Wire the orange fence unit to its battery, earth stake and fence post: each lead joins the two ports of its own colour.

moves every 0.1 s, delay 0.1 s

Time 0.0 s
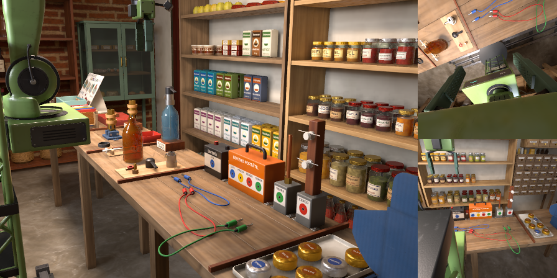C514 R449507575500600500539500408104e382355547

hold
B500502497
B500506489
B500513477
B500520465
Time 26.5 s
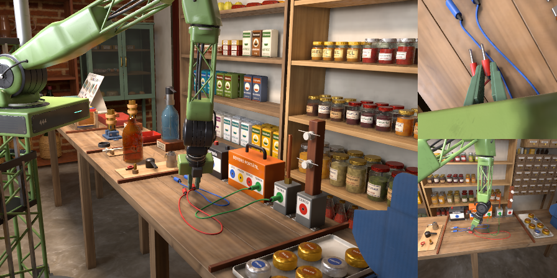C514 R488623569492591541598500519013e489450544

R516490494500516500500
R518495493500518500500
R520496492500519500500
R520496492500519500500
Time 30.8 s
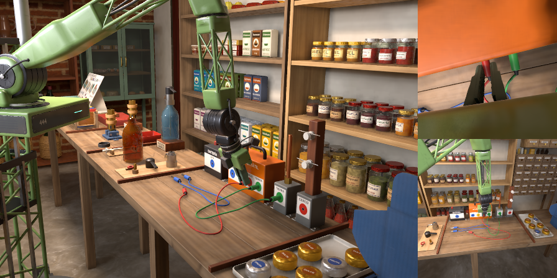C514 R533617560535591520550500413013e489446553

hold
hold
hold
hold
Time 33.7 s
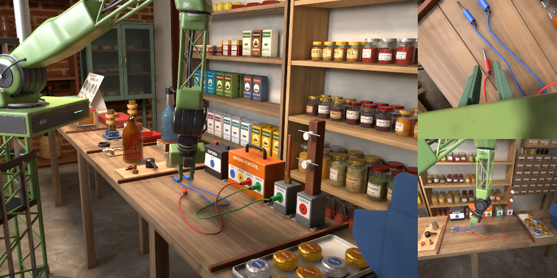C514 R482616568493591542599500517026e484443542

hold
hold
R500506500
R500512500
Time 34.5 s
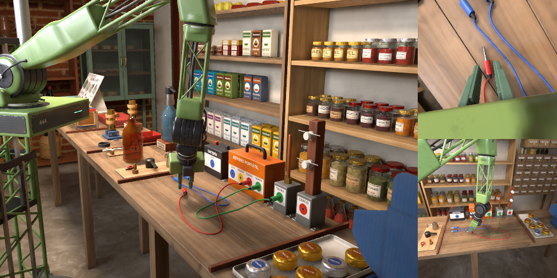C514 R481624568492591542598500518026e488451541

R500508500
hold
R500501500
R500501500500500500474
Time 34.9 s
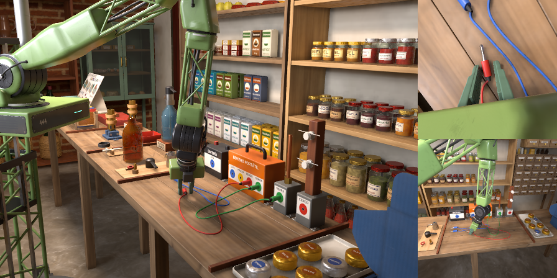C514 R481628568493591542598500518026e490455540

hold
hold
hold
hold
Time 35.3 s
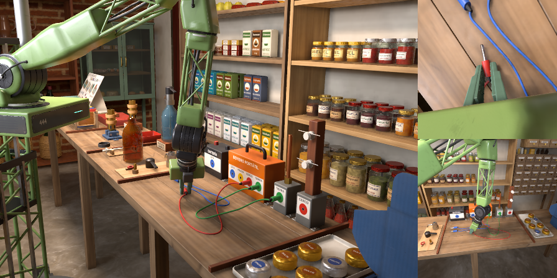C514 R481628568493591542598500518013e490455540

hold
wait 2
R500493500
R501486498500501500500
R507479493500504500500
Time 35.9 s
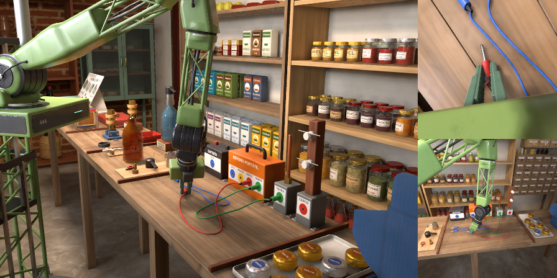C514 R481627568492591542598500518013e490454540

R514477486500507500500
R525482476500512500500
R533488467500516500500
R538492461500519500500
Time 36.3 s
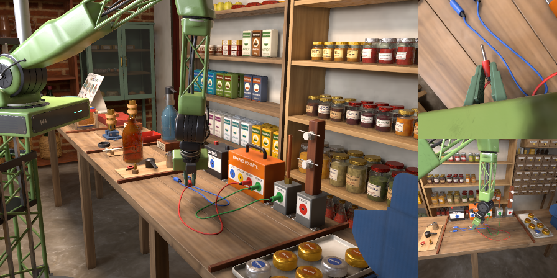C514 R487619562497591542600500507013e484446537

R540491460500520500500
R540491460500520499500
R540493460500519499500
R540494461500519500500
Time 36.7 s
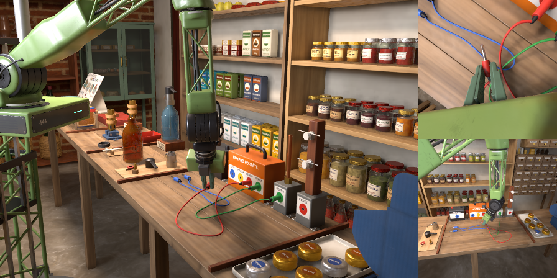C514 R503615545508591541598501479013e479444527

R540495461500520500500
R540496460499520499500
R539497460499520499500
R539499460500520499500
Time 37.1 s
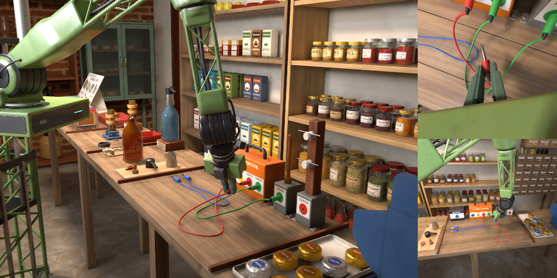C514 R520613528520591537588501452013e476445520

R540501460500520500500
R540502460499520500500
R539503461499519499500
R538505464499518499500
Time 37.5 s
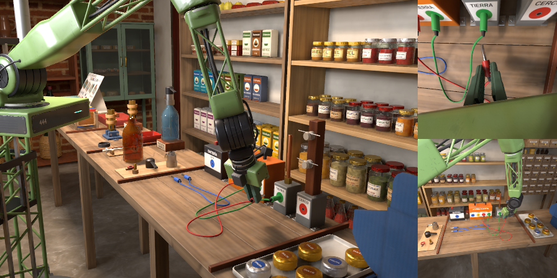C514 R537613511529591530570501428013e476450515

R537507469500516500500
R531509483500511500500
R522510496499506499500
R512508503
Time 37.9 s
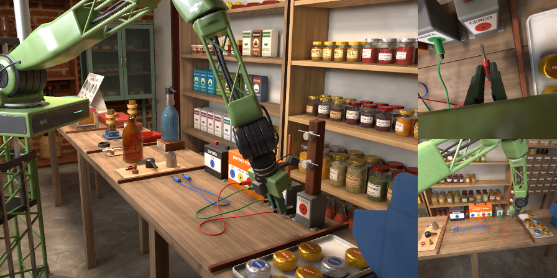C514 R552615498535591523552501415013e479458512

R505504502
R500501500
hold
R500501501
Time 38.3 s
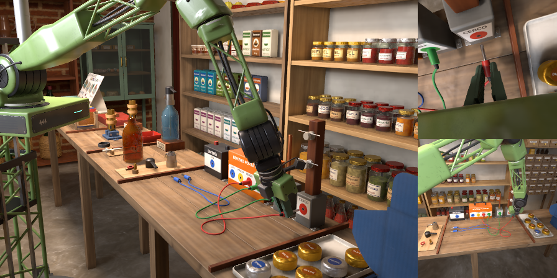C514 R555617499537591521550500414013e481460513

hold
hold
R503500503500500501500
R507501505
R510501507
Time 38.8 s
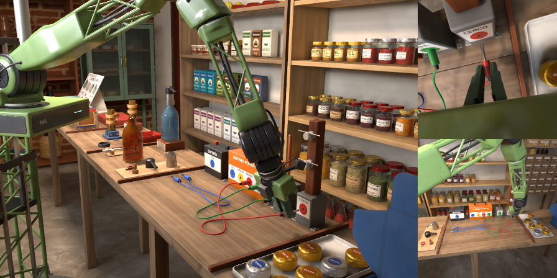C514 R556617499536591521550500414013e481460514

R510500506
R512500507
R514501508
R514501509
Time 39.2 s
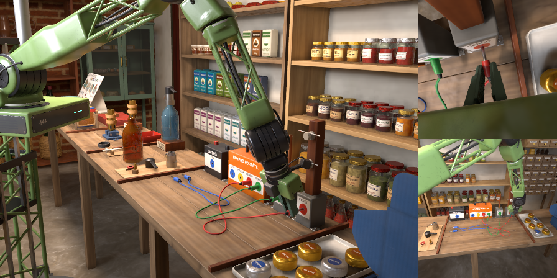C514 R560618502536591521550500414013e483462516

R513500508
R513500508
R513500507
R510500505
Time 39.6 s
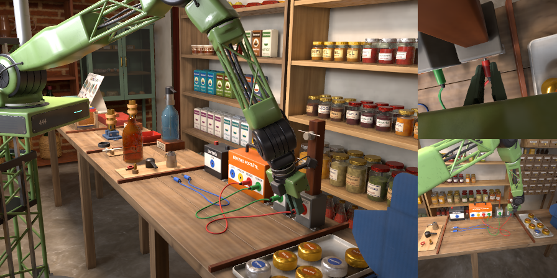C514 R565618505535591521550500414013e485463519

R508500504
hold
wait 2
R504500502
R501500500
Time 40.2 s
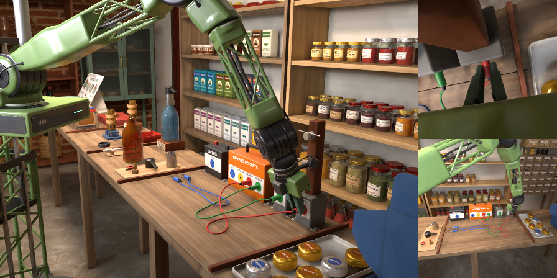C514 R565618505535591521550500414013e486464520

R500500500
R500500501500500499512
hold
hold
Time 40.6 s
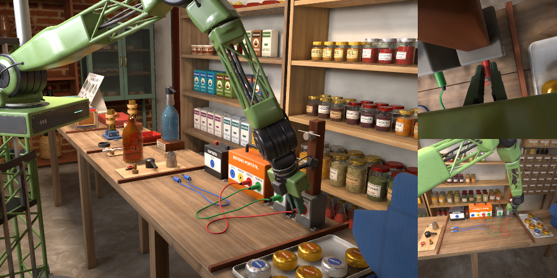C514 R565618505536591520550500413017e486463520

hold
hold
hold
R495496497
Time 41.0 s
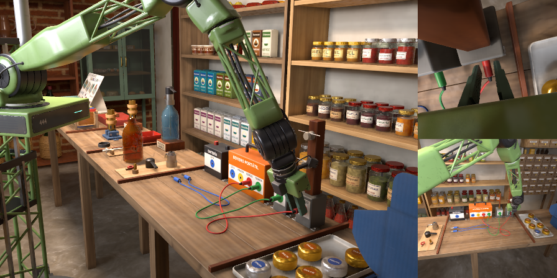C514 R565618505536591520550500413026e485463519

R489491494
R480485492500499500500
R472483494501496500500
R463487506501491500500
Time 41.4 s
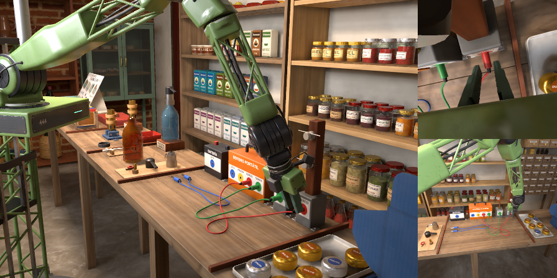C514 R561614503536591521551500414026e483459518

R458494520500486500500
R456499530500483500500
R453501534500481501500
R452501535500480501500
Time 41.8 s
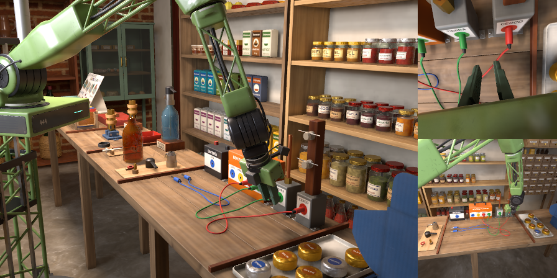C514 R544611510532591527565499424026e477450517

R454501537500480501500
R455501537501480500500
R457501538501480500500
R458501539501480501500
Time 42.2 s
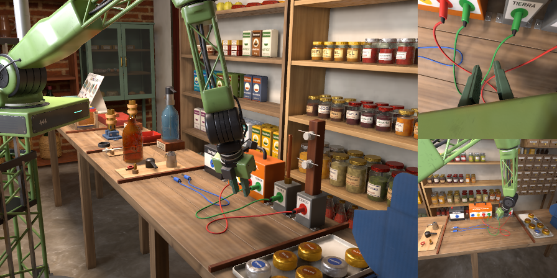C514 R524611525523591535584499446026e476444520

R460502540500480501500
R462502541500480501500
R464502543500480501500
R466501544501480501500
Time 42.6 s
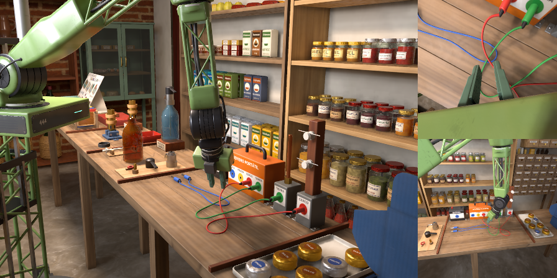C514 R507612541512591540596500472026e477441526

R469502544501480500500
R473502546500480500500
R477502548500480501500
R481502551500480501500
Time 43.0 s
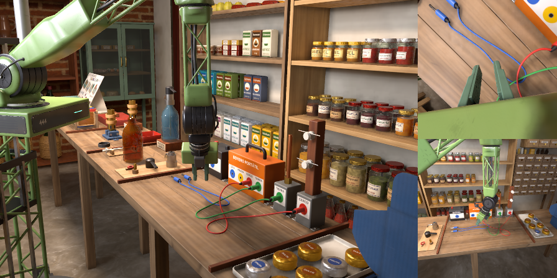C514 R494612560500591542600499501026e481440538

R483502552501480500500
R485502553501481500500
R486502552500481500500
R486503550500481500500
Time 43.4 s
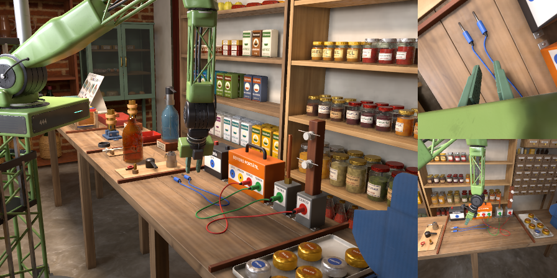C514 R486613582488591540595500530026e487440558

R487504546500483501500
R491508533500488501500
R495510520500493500500
R498509508501497500500
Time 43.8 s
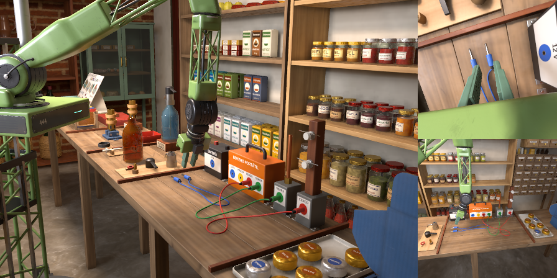C514 R481615601478591535585500552026e491442579

R500505502
hold
hold
hold
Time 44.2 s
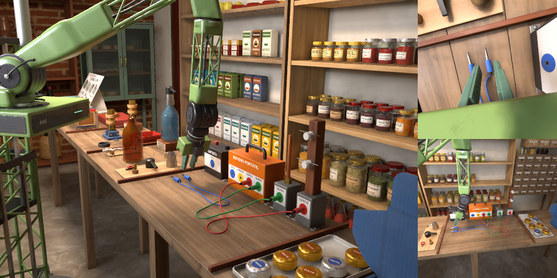C514 R481618603477591536584500554026e492445581

R500505500
R500511501
R500518501
R500520501
